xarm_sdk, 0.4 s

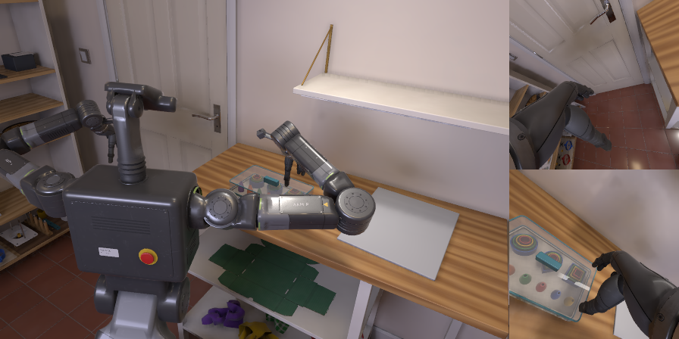R 373 -403 137, 1 0 -100, 87 -48 1, 80, tips 15 -1 125, 23 94 126, 6 94 125, -10 41 66, -22 39 59. L 445 270 137, 0 0 -100, -100 0 0, 96, tips 15 12 123, 21 -106 124, 4 -106 125, -13 -107 122, -28 -104 102. Base. Camera -710 -382 758, 87 9 -49, 12 -99 2
right.set_servo_cartesian([372.8, -403.0, 136.9, 179.7, -0.1, 61.0])
right.set_gripper_position(705)
right.move_thumb(15.0, -0.7, 124.6)
right.move_index(23.3, 93.9, 125.7)
right.move_middle(6.4, 93.9, 125.4)
right.move_ring(-10.0, 40.8, 65.5)
right.move_little(-21.6, 39.4, 59.4)
left.set_servo_cartesian([445.4, 270.0, 136.7, -179.9, 0.0, -90.0])
left.set_gripper_position(850)
left.move_thumb(15.1, 12.0, 123.1)
left.move_index(21.1, -105.7, 124.2)
left.move_middle(4.0, -106.2, 125.3)
left.move_ring(-12.5, -106.9, 121.5)
left.move_little(-28.1, -104.4, 102.2)
base.move(0.0, 0.0, 0.0)

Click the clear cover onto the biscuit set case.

right.set_servo_cartesian([365.9, -412.1, 138.0, 179.7, 0.0, 61.0])
right.move_thumb(15.2, -0.5, 124.6)
right.move_index(23.3, 94.1, 125.7)
right.move_middle(6.3, 94.2, 125.4)
right.move_ring(-10.0, 39.9, 66.0)
right.move_little(-21.5, 39.5, 59.1)
left.set_servo_cartesian([445.8, 270.3, 136.4, -179.9, 0.0, -90.0])
base.move(-0.1, -0.1, 0.0)
